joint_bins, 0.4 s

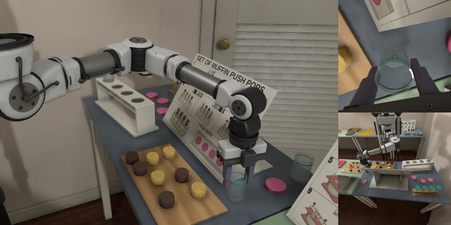R joints -26 91 97 102 90 82 28, 703 -210 56, 0 0 -100, 97 -23 0, 50. Torso joints 605. Base. Camera 268 -636 550, 43 78 -45, 88 -48 0

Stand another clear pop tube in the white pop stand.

128 131 125 129 125 130 128 90 128 128 128 128
